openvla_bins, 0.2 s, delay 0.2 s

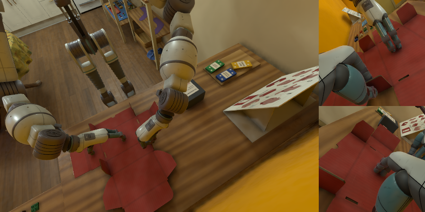R -256 191 711, 15 56 82, 89 -44 13, 119, tips 18 -22 147, 30 137 149, 6 137 147. L -41 163 660, 8 63 77, 84 -46 29, 0, tips 20 -50 153, 25 -68 155, 9 -54 90. Base. Camera 688, -11 -51 -85

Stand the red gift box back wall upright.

128 128 128 128 128 128 255 128 128 128 128 128 128 128 128 128 122 118 132 124 130 126 0 128 128 128 128 128 128 128 128 126 128 128 128
